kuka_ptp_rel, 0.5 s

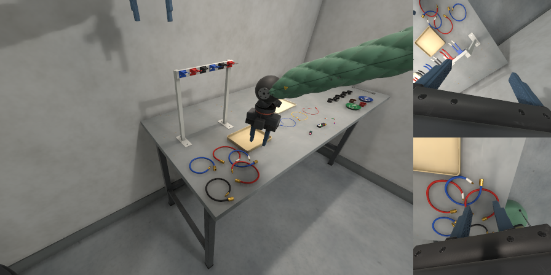R joints 120 23 -128 105 -67 61 86, 738 -31 144, 0 0 -100, -33 -94 0, 40. L joints 141 44 -125 82 123 -99 30, 798 379 540, 0 0 -100, 0 100 0, 110. Torso joints 601. Camera 148 25 574, 78 20 -60, 25 -97 0

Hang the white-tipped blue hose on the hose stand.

R: PTP_REL {A1 -6.12, A2 -1.09, A3 0.32, A4 -0.31, A5 -6.12, A6 -2.52, A7 25.44}
L: PTP_REL {A1 -0.02, A2 0.04, A3 -0.03, A4 0.16, A5 -0.04, A6 0.09, A7 0.10}
SET_torso({t1 1.4})
